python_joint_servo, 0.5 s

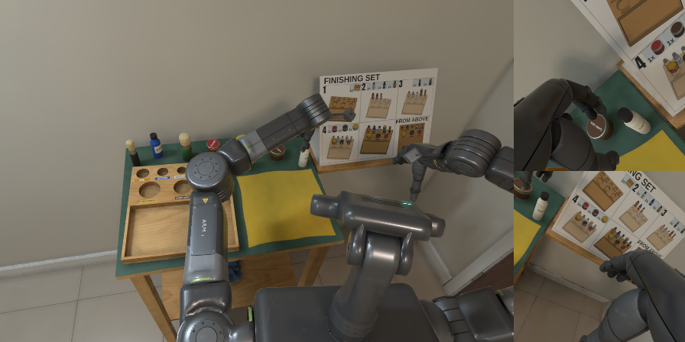R joints 6 126 33 125 105 -64 54, 423 -258 223, 0 0 -100, 100 0 0, 96, tips 15 -12 123, 21 106 124, 4 106 125, -13 107 122, -28 104 102. L joints 109 4 -80 65 61 -85 60, 648 -38 138, -1 0 -100, -100 -1 1, 50, tips 15 -14 124, 24 -79 126, 6 -80 125, -10 -40 66, -21 -39 59. Torso joints 167. Base. Camera -89 177 842, 66 -7 -75, -6 -100 5
right.servo_j([0.104, 2.206, 0.574, 2.178, 1.831, -1.112, 0.941])
right.gripper.move(0.096)
right.move_thumb(0.015, -0.012, 0.123)
right.move_index(0.021, 0.106, 0.124)
right.move_middle(0.004, 0.106, 0.125)
right.move_ring(-0.013, 0.107, 0.122)
right.move_little(-0.028, 0.104, 0.102)
left.servo_j([1.905, 0.077, -1.401, 1.143, 1.070, -1.483, 1.054])
left.gripper.move(0.050)
left.move_thumb(0.015, -0.014, 0.124)
left.move_index(0.024, -0.079, 0.126)
left.move_middle(0.006, -0.080, 0.125)
left.move_ring(-0.010, -0.040, 0.066)
left.move_little(-0.021, -0.039, 0.059)
torso.move(0.167)
base.move(0.000, 0.000, 0.000)

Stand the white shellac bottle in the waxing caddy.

right.servo_j([0.105, 2.207, 0.576, 2.178, 1.833, -1.112, 0.941])
left.servo_j([1.915, -0.047, -1.455, 0.924, 1.088, -1.391, 1.003])
left.move_index(0.024, -0.078, 0.126)
left.move_little(-0.021, -0.039, 0.060)
